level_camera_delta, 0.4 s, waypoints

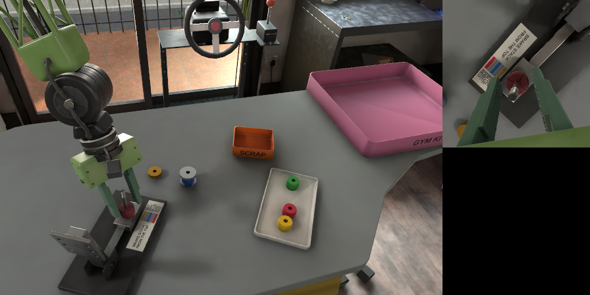R -157 560 422, 25 93 -26, -72 0 -69, 40. Base. Camera 613, 3 67 74, 100 -5 0

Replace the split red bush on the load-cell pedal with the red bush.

R500515500501501500500 B500500500
